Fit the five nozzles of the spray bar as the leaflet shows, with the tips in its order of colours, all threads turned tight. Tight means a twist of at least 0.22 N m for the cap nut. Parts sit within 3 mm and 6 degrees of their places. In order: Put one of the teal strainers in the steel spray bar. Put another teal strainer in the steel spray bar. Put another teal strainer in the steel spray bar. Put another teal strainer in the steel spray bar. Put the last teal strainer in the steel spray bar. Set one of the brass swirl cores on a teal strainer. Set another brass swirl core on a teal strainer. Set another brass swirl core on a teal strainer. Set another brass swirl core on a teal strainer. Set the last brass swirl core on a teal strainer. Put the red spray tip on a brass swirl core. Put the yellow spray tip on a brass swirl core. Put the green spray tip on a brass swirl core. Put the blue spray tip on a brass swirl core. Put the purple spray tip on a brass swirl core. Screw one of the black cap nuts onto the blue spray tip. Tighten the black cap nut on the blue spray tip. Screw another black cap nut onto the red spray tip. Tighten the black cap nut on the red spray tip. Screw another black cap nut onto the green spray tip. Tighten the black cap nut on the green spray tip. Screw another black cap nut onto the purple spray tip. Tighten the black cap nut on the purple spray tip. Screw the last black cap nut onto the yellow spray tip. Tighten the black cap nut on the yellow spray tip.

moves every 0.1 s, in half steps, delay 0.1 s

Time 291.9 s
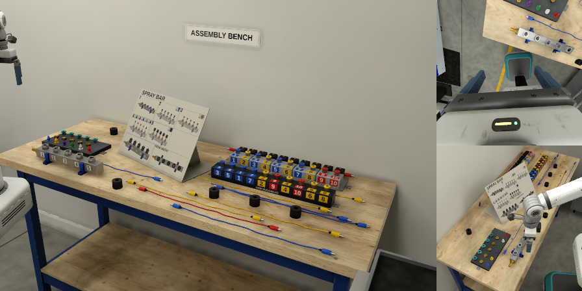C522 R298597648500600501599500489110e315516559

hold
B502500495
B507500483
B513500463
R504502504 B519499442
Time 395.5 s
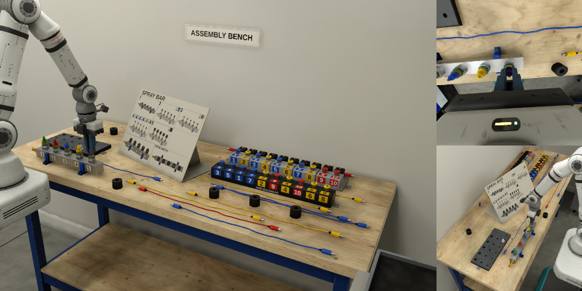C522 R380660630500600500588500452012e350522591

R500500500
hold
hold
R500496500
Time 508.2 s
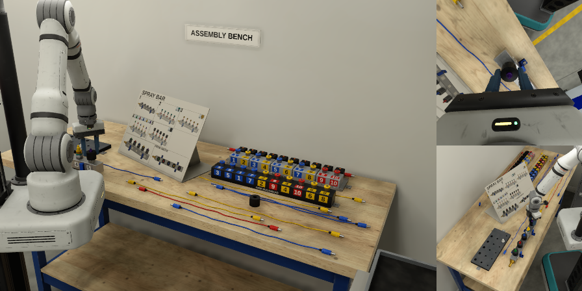C522 R380662631500600500407500462036e382527577

R500502500500506500500
hold
hold
R500502500500500500510
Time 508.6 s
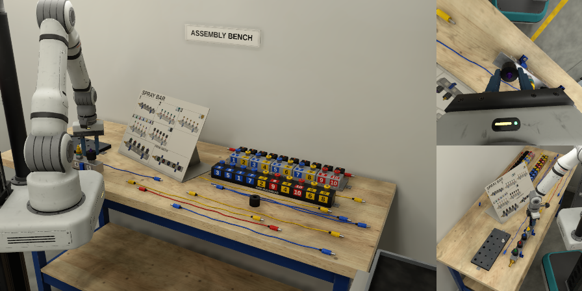C522 R380662631500600500403500476036e382527577

R500502500500500500508
hold
hold
R500498498500474500500
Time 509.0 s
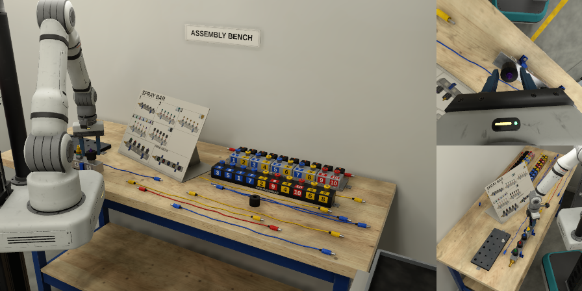C522 R380662631500600500403500477046e382527577

R500498500500426500500
R500498500500386500500
R500500500500372500500
R500500500500370500500
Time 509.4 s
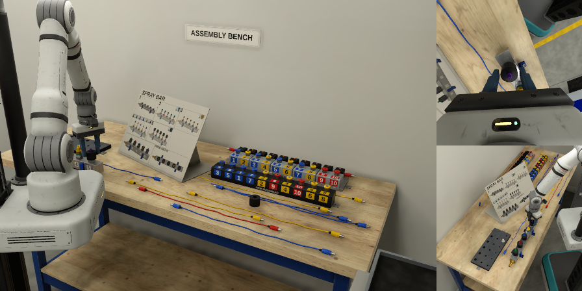C522 R380662631500600500429500430044e382527577

R500500500500370500500
R500500500498370500500
R500500500498370502500
R500500500500370502500
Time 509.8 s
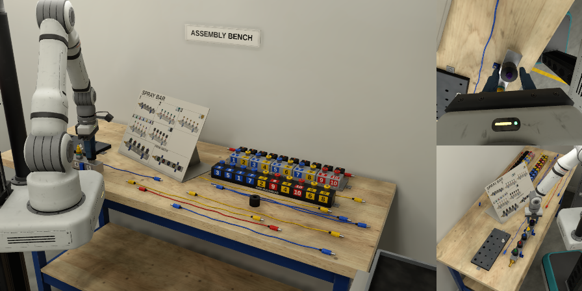C522 R380662631501600500510500400044e382527577

R500500500500370502500
R500500498500370500500
R500500500500370500500
R500500500500370500500
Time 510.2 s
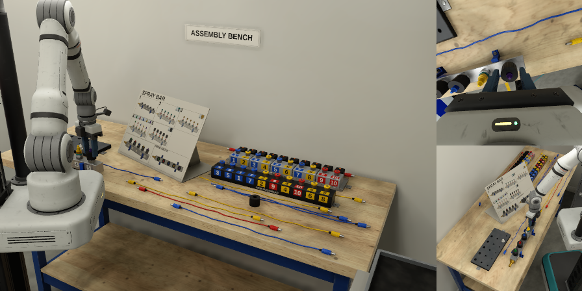C522 R380662631500600500584500445044e382527577

R500500500500370500500
R500500500500370500500
R500500500498370500500
R500498500498370500500
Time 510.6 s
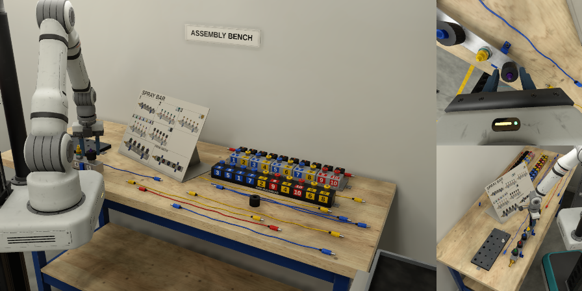C522 R380662631500600500595500531044e382527577

R500500500500368502500
R500500500500368502500
R502500500500370500500
R500500500500370500500
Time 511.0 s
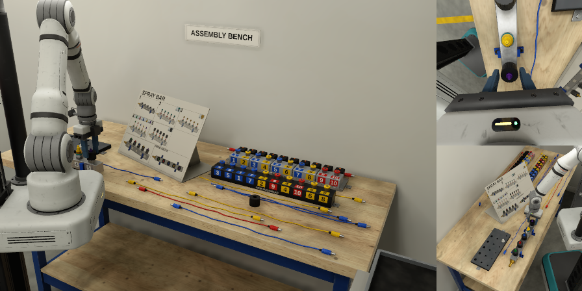C522 R380662631500600500534500594044e382527577

R500500500500370500500
R500500500500396502484
R500500500500444500500
hold
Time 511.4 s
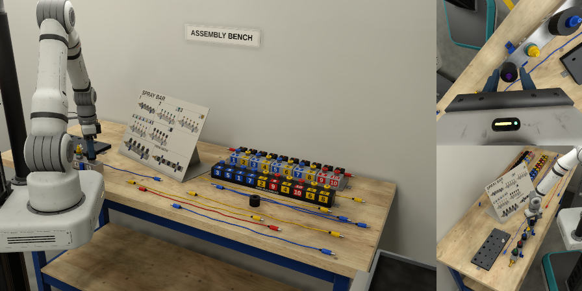C522 R380662631500600500458500591042e382527577

hold
hold
hold
R500498500500526500490
R500498500500574500500
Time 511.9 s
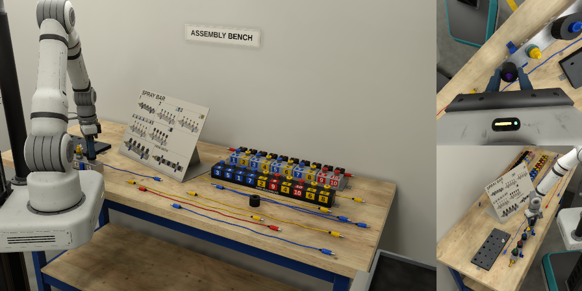C522 R380662631500600500457500590036e382527577

R500498500500614500500
R500498500500628500500
R500498500500630498500
R500498500500630498500
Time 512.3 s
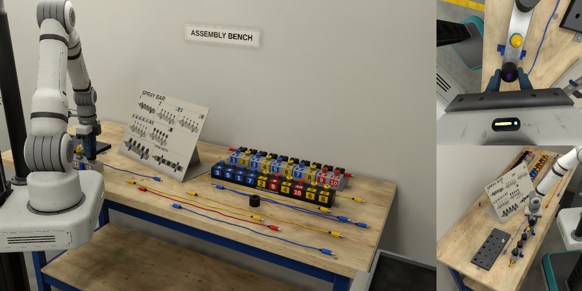C522 R380662631500600500530500595036e382527577

R500498500500630498500
R500498500500630500500
R500498500500632498500
R500498500500632498500
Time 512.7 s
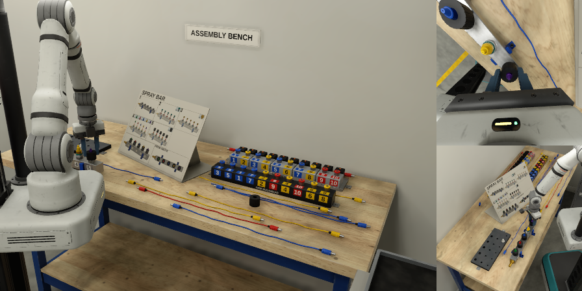C522 R380662631500600500593501536036e382527577

R500498500500630498500
R500498500500630498500
R500498500500630498500
R500498500500630498500
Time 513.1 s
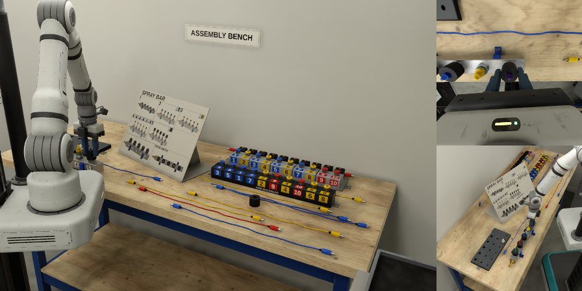C522 R380662631499600500586501449036e382527577

R500498500500630498500
R500498500500630498500
R500498500498630498500
R500498500498630498500
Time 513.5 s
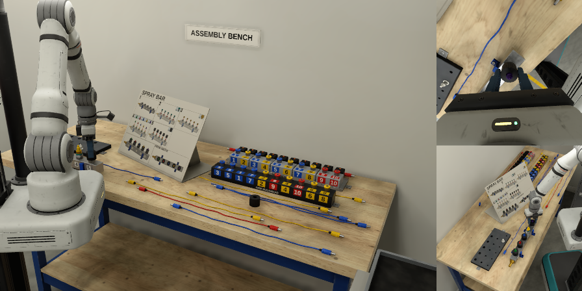C522 R380662631500600501515501401036e382527577

R500498500498632498500
R500498500500632500500
R500498500500630500500
R500498500500630500500
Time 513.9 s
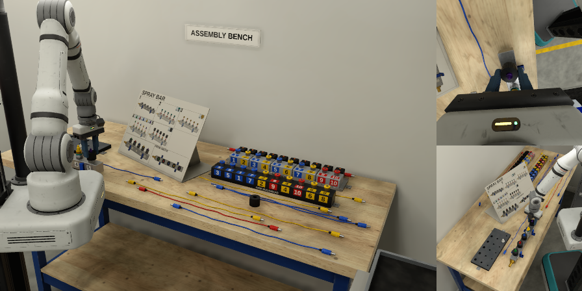C522 R380663631500600500432500427036e382527577

R500498500500604500500
R500498500500558500500
hold
hold
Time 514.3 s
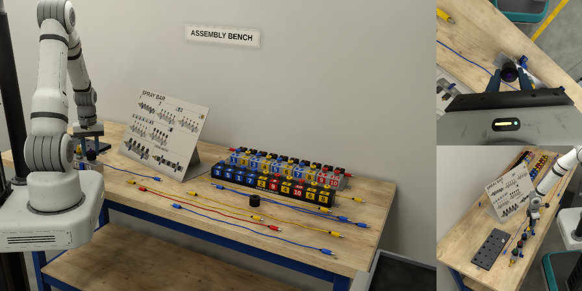C522 R380663631500600500403500477036e382527577

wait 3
R500496500
hold
hold
R500496500500500500510
R500498500500500500508
hold
R500498498
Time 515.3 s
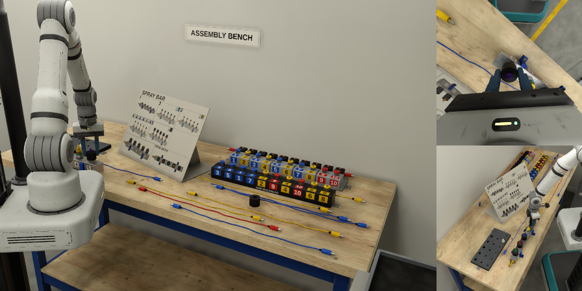C522 R380662631500600500403500477040e382527577

R500500498500472500500
R500500498500424500500
R500500500500386500500
R500500500500372500500
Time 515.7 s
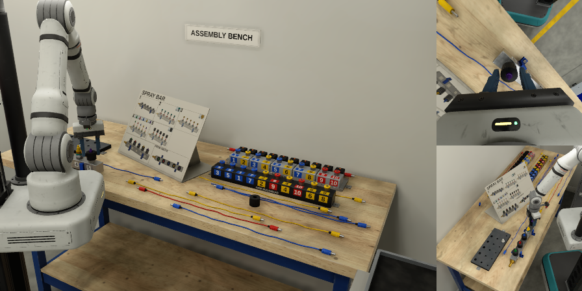C522 R380662630500600500410500456044e382527577

R500500500500370500500
R500500500500370500500
R500500500498370500500
R500500500498370502500
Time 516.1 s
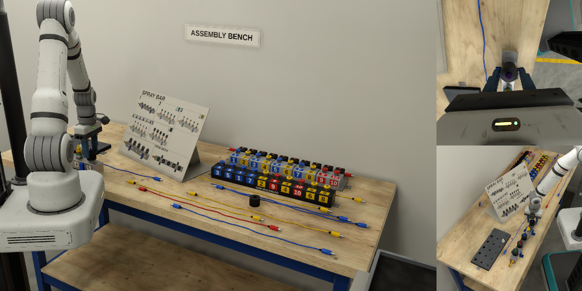C522 R380662631500600500477500403044e382527577

R500500500500370502500
R500498500500370502500
R500498498500370500500
R500500500500370500500
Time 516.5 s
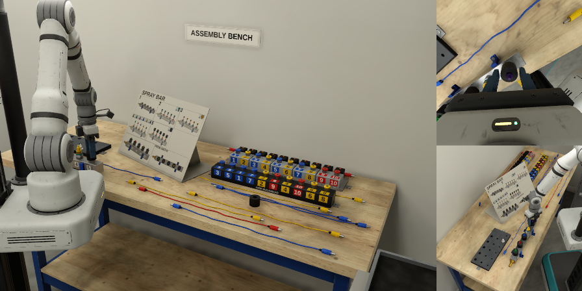C522 R380662630500600500561500421044e382527577

R500500500500368500500
R500500500500368500500
R500500500500370500500
R500500500498370500500
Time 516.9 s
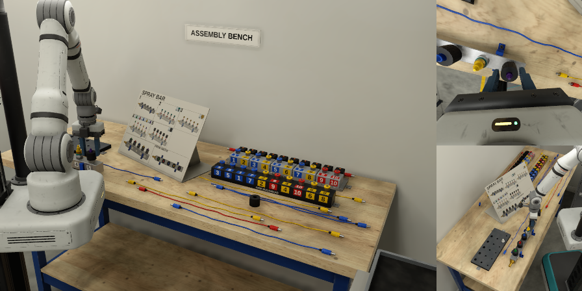C522 R380662631500600500600500499044e382527577

R500500500498370500500
R500500500500370502500
R500500498500370502500
R502498500500370500500
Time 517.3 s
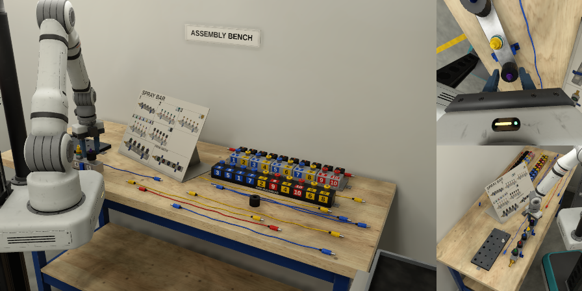C522 R380662631500600500563500577044e382527577

R500498500500396500484
R500500500500444500500
R500500500500482500500
hold
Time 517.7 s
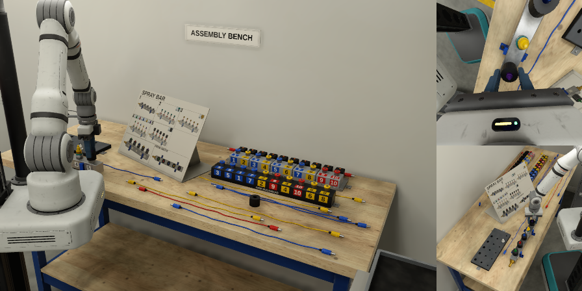C522 R380662631500600500500500600036e382527577

hold
hold
R500500498500528500500
R500500498500576500500
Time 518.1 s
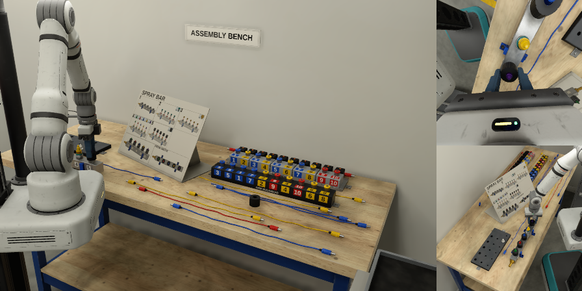C522 R380662631500600500499500600036e382527577

R500500498500614500500
R500500498500628500500
R500500498500630498500
R500500498500632498500
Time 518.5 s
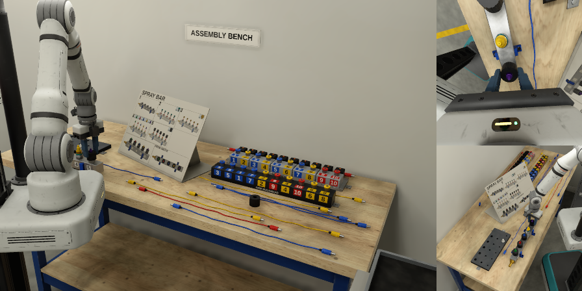C522 R380662631500600500568500574036e382527577

R500500498500632498500
R500500498500632500500
R500500498500632498500
R500500498500632498500
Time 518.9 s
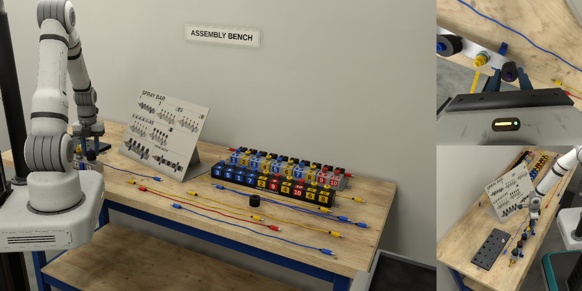C522 R380662631500600500600500493036e382527577

R500500498500632498500
R500500498500632498500
R500500498500632498500
R498500498500632498500
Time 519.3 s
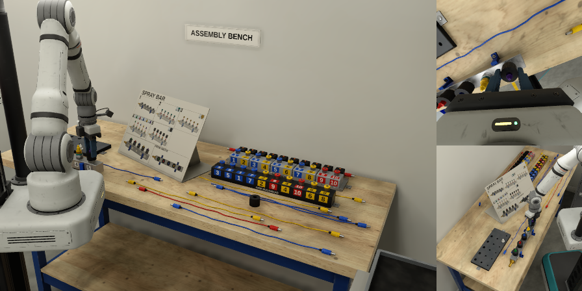C522 R380662631500600500556500417036e382527577

R498500498500630498500
R498500498500630500500
R498500498500630500500
R498500498500632500500
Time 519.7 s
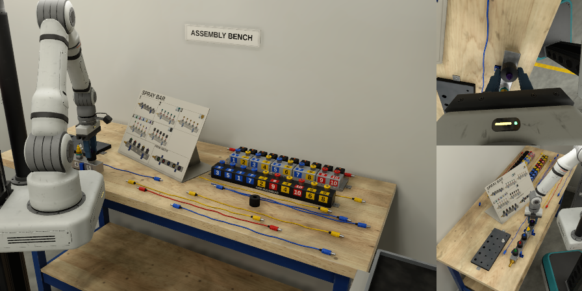C522 R380663631500600500471500404036e382527577

R498500500500632500500
R498500500500630500500
R498500500500604500500
R500500500500556500500
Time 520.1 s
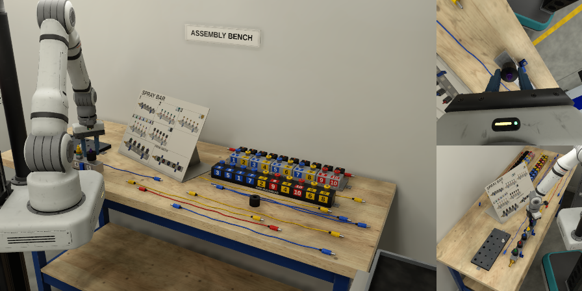C522 R380663630500600500407500463036e382527577

R500500500500518500500
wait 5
R500502500
hold
hold
R500500500500500500510
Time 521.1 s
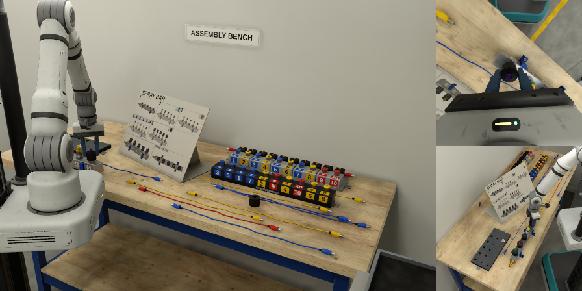C522 R380663630500600500403500477036e382527577

R500500500500492500508
R500500500500450500500
R500500500500404500500
R500500500500376500500
